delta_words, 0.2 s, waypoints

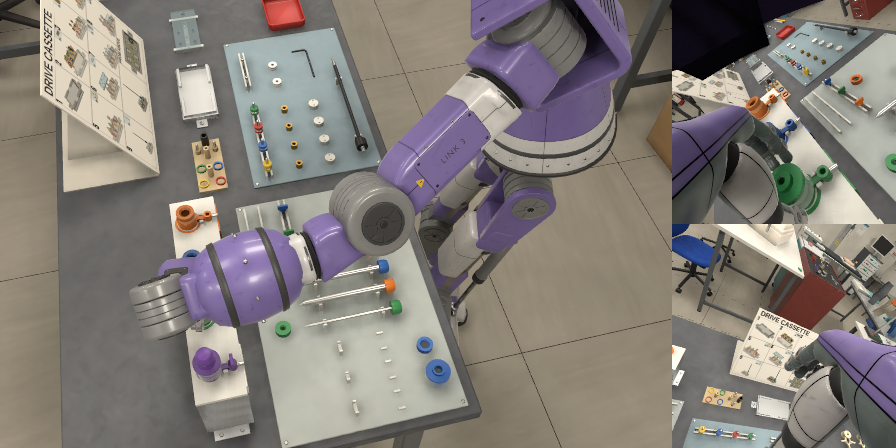R -59 661 953, 0 100 0, -99 0 11, 96, tips 15 -12 123, 21 106 124, 4 106 125, -13 107 122. L -212 983 528, 0 100 0, 14 0 -99, 48, tips 15 -15 124, 24 -78 125, 6 -78 125, -11 -42 60. Base. Camera 1141, 0 82 57, 100 0 0

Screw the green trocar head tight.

R right 0 L right 0 ccw 1 open 1t500501500i500499500m501499500r501501505 B500500500
